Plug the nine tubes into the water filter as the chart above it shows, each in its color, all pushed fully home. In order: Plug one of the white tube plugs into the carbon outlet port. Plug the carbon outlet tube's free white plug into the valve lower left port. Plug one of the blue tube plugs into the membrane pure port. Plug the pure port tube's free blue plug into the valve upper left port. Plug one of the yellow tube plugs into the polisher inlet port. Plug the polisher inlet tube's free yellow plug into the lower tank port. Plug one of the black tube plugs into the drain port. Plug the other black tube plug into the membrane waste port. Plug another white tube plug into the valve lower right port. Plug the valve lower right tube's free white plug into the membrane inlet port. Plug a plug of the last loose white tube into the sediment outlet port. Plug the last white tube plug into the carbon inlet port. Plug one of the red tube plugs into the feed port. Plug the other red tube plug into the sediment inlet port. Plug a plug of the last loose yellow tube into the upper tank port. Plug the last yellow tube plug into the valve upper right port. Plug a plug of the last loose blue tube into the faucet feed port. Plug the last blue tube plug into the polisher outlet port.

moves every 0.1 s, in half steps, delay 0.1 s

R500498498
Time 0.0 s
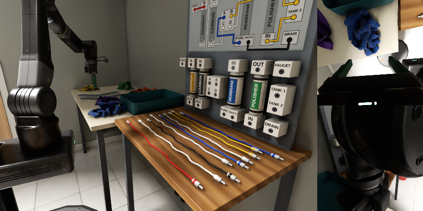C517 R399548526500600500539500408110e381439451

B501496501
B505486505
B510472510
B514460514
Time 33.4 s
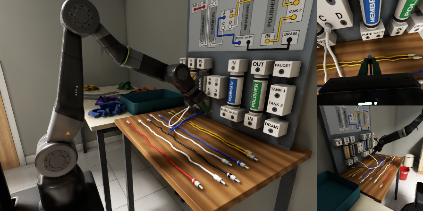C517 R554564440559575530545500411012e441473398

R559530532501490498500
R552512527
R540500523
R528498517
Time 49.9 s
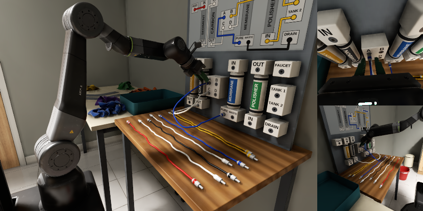C517 R556531471567566533544500410026e440474405

R496488477497536508500
R499492478498536506500
R500494477500534506500
R503496474500534506500
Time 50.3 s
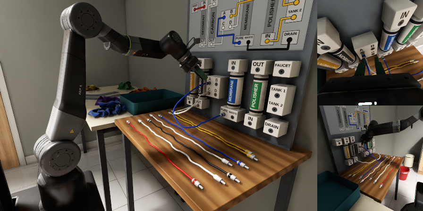C517 R555528465570570514519501402026e439474406

R507500469498536506500
R509506463499536504500
R513512458501534504500
R518518449501534504500
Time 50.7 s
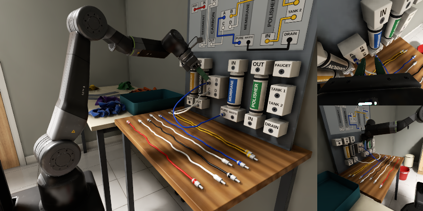C517 R556528459568573495492501400026e442476409

R526524441499536502500
R530532434499536502500
R532540429499536502500
R533546427500536500500
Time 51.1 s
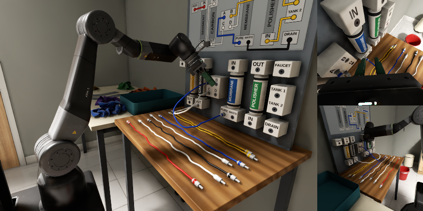C517 R562534446562575477465500406026e449478412

R531550426502536501500
R532554424502536501500
R530556424500534500500
R529560426500534500500
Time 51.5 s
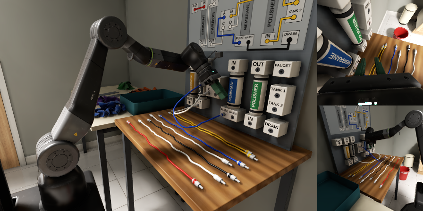C517 R570545430553576462441501420026e459483413

R527562425500536500500
R527564425500536500500
R527564427502534501500
R526564429502534501500
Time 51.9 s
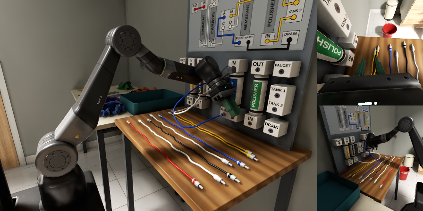C517 R577560414541576449421501438026e471489413

R522560434499532502500
R517546449499524502500
R510530465500516500500
R504514482
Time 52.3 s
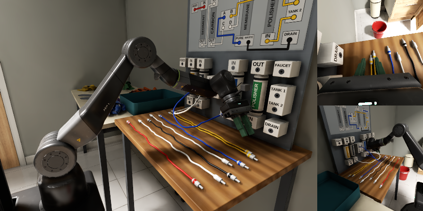C517 R582573400527577442409500458026e483498412

hold
R497498501
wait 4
R499498502
hold
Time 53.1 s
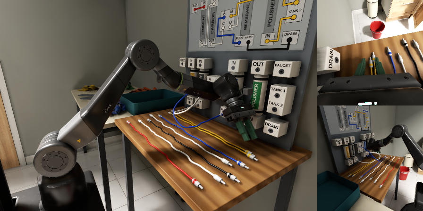C517 R583575397525576441408500461026e485500411

hold
R498500499
R498508499500496500500
R496518499500490500500
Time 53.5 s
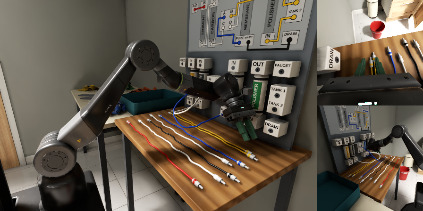C517 R583575398525577441408500461026e485500411

R496530499501486498500
R498540499501482498500
R500540500500486500500
R500530500500492500500
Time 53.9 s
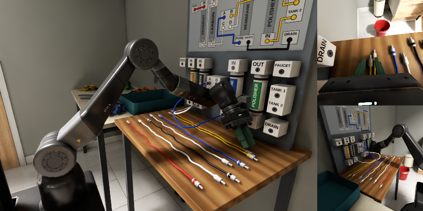C517 R583583397532576444413500451026e484499411

R506518502
R511506504
R516500508
R520500509
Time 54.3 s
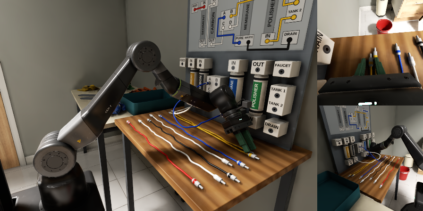C517 R585586398533576445414500449026e486501411

R512504507
R504508501
R498508499
R496510499
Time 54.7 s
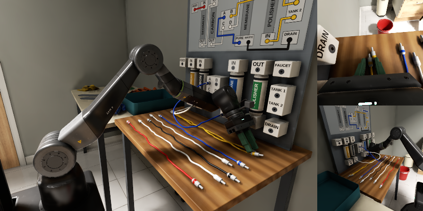C517 R588587399533576445414500449026e488503412

R496510499502500501474
hold
hold
hold
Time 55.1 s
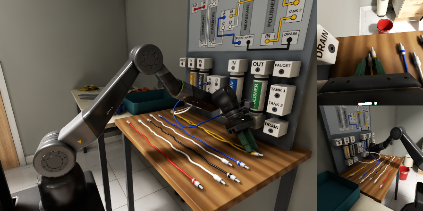C517 R588587399533576445414500449026e488503412

hold
hold
hold
hold
R498498499
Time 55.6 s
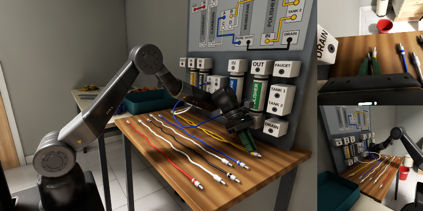C517 R587587399533576444414500449013e488503412

R498486499
R498484499
hold
R498500499
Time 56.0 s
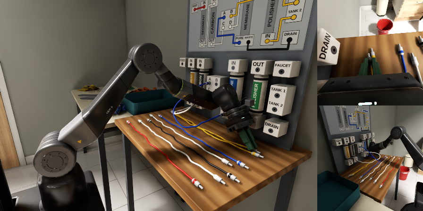C517 R587585399533577445414500449012e487502412

R498508499498500499512
R498508499
hold
R497490501
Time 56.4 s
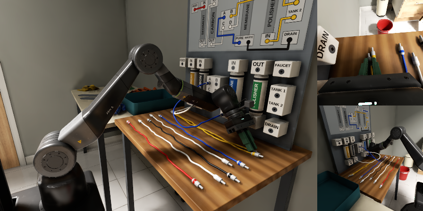C517 R587586399533576445414500449014e488503412

R497476501
R498460499
R498450499
R498454499
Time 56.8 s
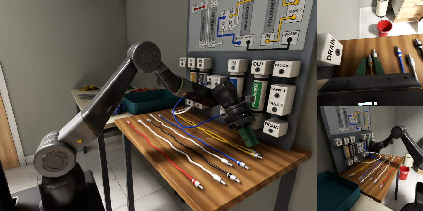C517 R587580399533576445414500449024e486501412

R498468499
R498484499
hold
hold
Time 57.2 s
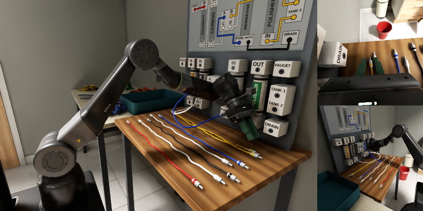C517 R587575399533576445414500449024e484499411

hold
R496512511500496500500
R494528523500494500500
R492540527500494500500
R491546524500494500500
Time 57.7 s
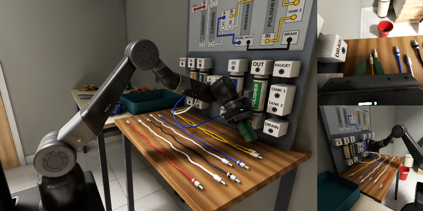C517 R586579403535576446416500446024e484499412

R495542515
R496532505
R497518501
R499508497
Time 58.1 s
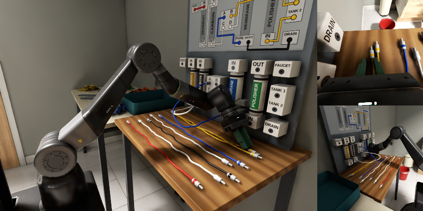C517 R586588405536576446417500445024e486502414

R500502489
R499500480
R504498478
R510498478
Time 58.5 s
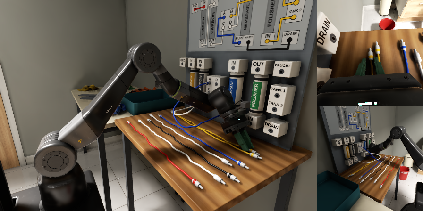C517 R586588402536576446417500445024e486502413

R510498484
R505500493
hold
hold
R498498499500498500476
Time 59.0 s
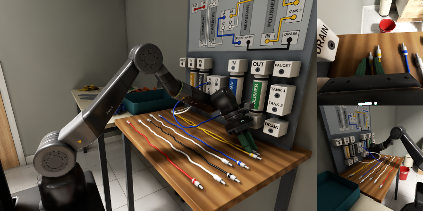C517 R588588400536576446417500445024e488503412

hold
R498500499
hold
hold
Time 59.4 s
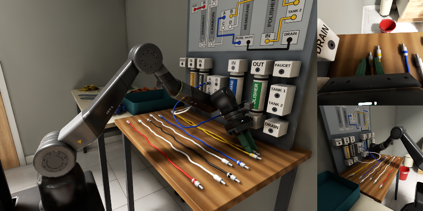C517 R588588400536576447417500444014e487502412

hold
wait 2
R498478499
R498454499
R500430500501490498500
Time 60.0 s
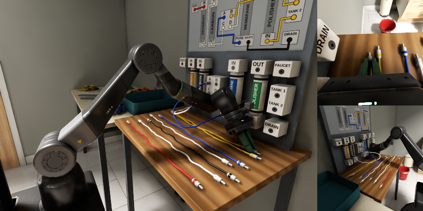C517 R588587400536576447417500444012e487502412

R501418503501478498500
R501432503500470500500
R501456504498466499500
R501474504499464497500
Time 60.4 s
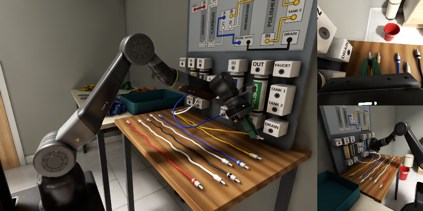C517 R588572400544576453426500433012e480494408

R500480506501464498500
R495482509500464500500
R487484512500464500500
R477486515500464500500
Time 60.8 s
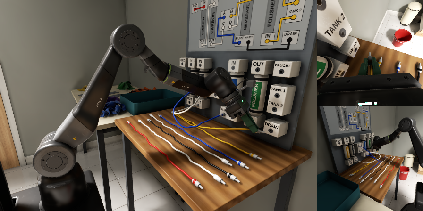C517 R588567402556576466448500415012e473488404

R467488520500462500500
R455490524500462500500
R448494526500464500500
R456498522500464500500
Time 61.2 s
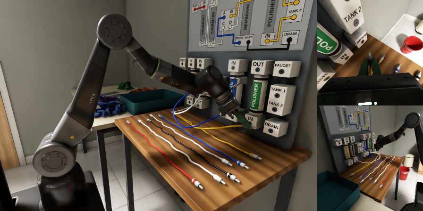C517 R582565406563576483474500403012e463482400

R468500518500464500500
R479504511499464502500
R486504508501464503500
R492504505501464503500
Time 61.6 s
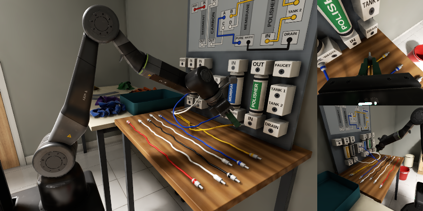C517 R574565410565576501501500400012e456478397

R494504504499464502500
R497508503497462501500
R502508507499462502500
R514510514499464502500
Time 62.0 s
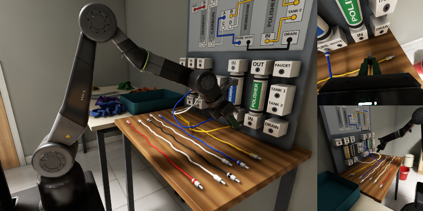C517 R573567411562576518529500404012e456477394

R527508520499468502500
R539508527499480502500
R549506530500492500500
R542504526
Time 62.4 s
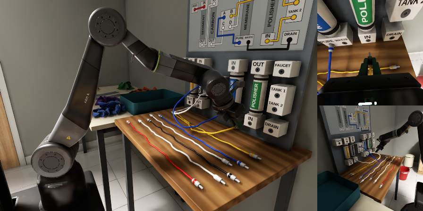C517 R579569415555577531549500413012e464481394

R530498517
R514496509
hold
hold
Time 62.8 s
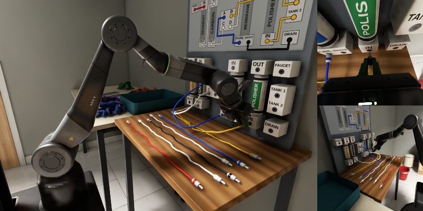C517 R587570420555577532550500413012e470485396

R498498499
hold
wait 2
R505498504
R512498509
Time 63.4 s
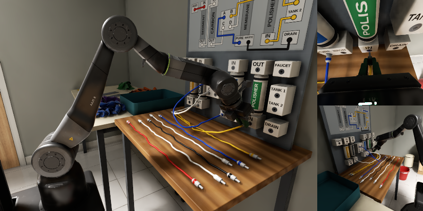C517 R587570420555577532550500413012e470485396

R516498510
R516498510
R519498511
R524500515501500496500
